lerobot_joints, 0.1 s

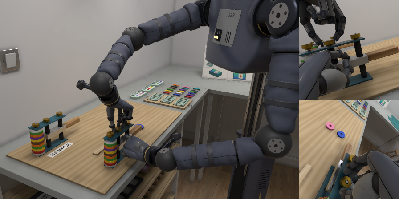R joints 70 6 -99 63 87 -107 -164, 472 -75 997, 0 0 -100, -71 -71 0, 29, tips 15 25 124, 24 68 125, 6 69 125, -10 40 66, -21 39 60. L joints 3 12 -34 76 103 -33 -74, 416 -59 893, 3 -68 -73, -64 54 -54, 0, tips 33 -78 94, 29 -110 121, 6 -40 64, -10 -37 59, -22 -38 54. Torso joints 910. Camera 623 767 1423, -29 -89 -35, -96 29 4
{"right_j1.pos": 70.0, "right_j2.pos": 5.7, "right_j3.pos": -99.4, "right_j4.pos": 63.3, "right_j5.pos": 87.0, "right_j6.pos": -106.9, "right_j7.pos": -163.7, "right_grip.pos": 30, "right_thumb_x.pos": 14.6, "right_thumb_y.pos": 24.9, "right_thumb_z.pos": 124.4, "right_index_x.pos": 23.8, "right_index_y.pos": 68.5, "right_index_z.pos": 125.2, "right_middle_x.pos": 6.0, "right_middle_y.pos": 68.6, "right_middle_z.pos": 125.0, "right_ring_x.pos": -9.7, "right_ring_y.pos": 40.2, "right_ring_z.pos": 65.8, "right_little_x.pos": -21.0, "right_little_y.pos": 39.2, "right_little_z.pos": 59.8, "left_j1.pos": 3.2, "left_j2.pos": 11.9, "left_j3.pos": -34.4, "left_j4.pos": 75.6, "left_j5.pos": 102.7, "left_j6.pos": -32.8, "left_j7.pos": -74.5, "left_grip.pos": 0, "left_thumb_x.pos": 32.5, "left_thumb_y.pos": -78.3, "left_thumb_z.pos": 94.3, "left_index_x.pos": 28.6, "left_index_y.pos": -109.6, "left_index_z.pos": 121.0, "left_middle_x.pos": 5.5, "left_middle_y.pos": -40.1, "left_middle_z.pos": 63.9, "left_ring_x.pos": -9.7, "left_ring_y.pos": -37.3, "left_ring_z.pos": 58.8, "left_little_x.pos": -22.2, "left_little_y.pos": -37.6, "left_little_z.pos": 54.5, "t1.pos": 910.4}

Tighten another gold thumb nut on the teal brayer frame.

{"right_j1.pos": 69.9, "right_j2.pos": 5.7, "right_j3.pos": -99.4, "right_j4.pos": 63.0, "right_j5.pos": 87.0, "right_j6.pos": -106.9, "right_j7.pos": -163.8, "right_grip.pos": 30, "right_thumb_x.pos": 14.8, "right_thumb_y.pos": 25.3, "right_thumb_z.pos": 124.3, "right_index_x.pos": 23.8, "right_index_y.pos": 67.8, "right_index_z.pos": 125.2, "right_middle_x.pos": 6.0, "right_middle_y.pos": 68.0, "right_middle_z.pos": 125.1, "right_ring_x.pos": -9.8, "right_ring_y.pos": 39.5, "right_ring_z.pos": 65.7, "right_little_x.pos": -20.8, "right_little_y.pos": 39.2, "right_little_z.pos": 60.0, "left_j1.pos": 3.9, "left_j2.pos": 12.3, "left_j3.pos": -35.8, "left_j4.pos": 74.6, "left_j5.pos": 100.7, "left_j6.pos": -31.7, "left_j7.pos": -72.0, "left_grip.pos": 0, "left_thumb_x.pos": 32.9, "left_thumb_y.pos": -78.1, "left_thumb_z.pos": 94.3, "left_index_x.pos": 22.5, "left_index_y.pos": -84.8, "left_index_z.pos": 126.0, "left_middle_x.pos": 5.6, "left_middle_y.pos": -40.1, "left_middle_z.pos": 63.8, "left_ring_x.pos": -9.7, "left_ring_y.pos": -37.4, "left_ring_z.pos": 58.6, "left_little_x.pos": -21.6, "left_little_y.pos": -36.8, "left_little_z.pos": 54.8, "t1.pos": 909.8}
